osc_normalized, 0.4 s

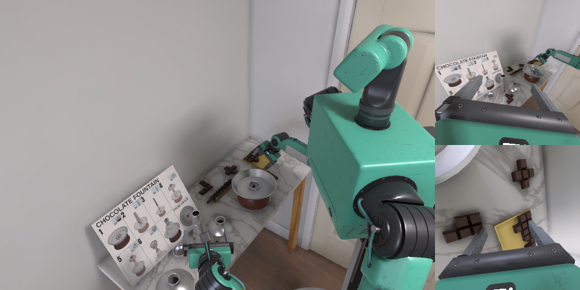R 193 -696 67, 38 -35 -86, 58 -63 52, 93. L 482 24 389, 10 -95 -29, -99 -7 -11, 110. Base. Camera 434 638 1163, -1 -81 -59, -100 5 -5

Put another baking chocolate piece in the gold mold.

[-0.154, 0.214, 0.009, 0.628, -0.186, 0.092, -0.69, 0.000, 0.000, 0.000, 0.000, 0.000, 0.000, -1.00, 0.000, 0.000, 0.000]
